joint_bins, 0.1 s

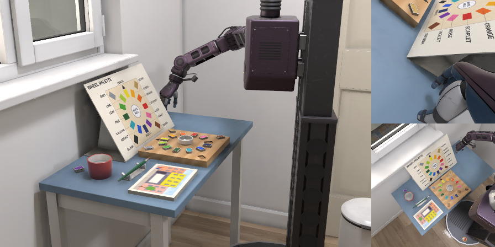R joints 64 72 -91 75 116 -44 -75, 463 -412 58, 5 -21 -98, 51 85 -16, 29, tips 12 11 105, 12 67 105, 6 37 62, -8 34 55, -18 33 50. Torso joints 631. Base. Camera 56 1474 623, 17 -93 -31, -98 -17 -1

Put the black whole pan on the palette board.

124 117 133 115 135 136 119 90 128 128 128 128 128 128 128 128 128 128 128 128 128 128 128 128 128 128 128
